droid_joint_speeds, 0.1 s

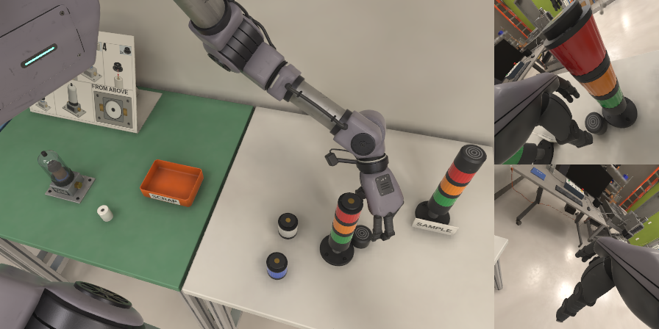R joints 45 -22 28 146 41 -150, 638 78 237, 0 0 -100, 100 0 0, 96, tips 15 -12 123, 26 105 124, 5 106 125, -16 106 122, -40 102 103. L joints -10 30 78 64 -44 -55, 360 425 108, -1 -1 -100, -87 50 0, 72, tips 15 -3 125, 24 -90 126, 5 -90 125, -11 -40 66, -27 -38 59. Torso joints 742. Base. Camera 459 -37 902, -43 42 -80, 76 65 -7

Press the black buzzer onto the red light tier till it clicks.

[0.01, 0.01, -0.01, 0.00, 0.00, 0.00, 0.00, 0.000, 0.000, 0.000, 0.000, 0.000, 0.000, 0.000, 0.000, 0.000, 0.000, 0.000, 0.000, 0.000, 0.000, 0.000, 0.37, -0.19, -0.77, 0.26, 0.09, -0.66, 0.25, 0.000, 0.000, 0.000, 0.000, 0.000, 0.000, 0.000, 0.000, 0.000, 0.000, 0.000, 0.000, 0.000, 0.000, 0.000, 0.000, 0.000, 0.000, 0.00]
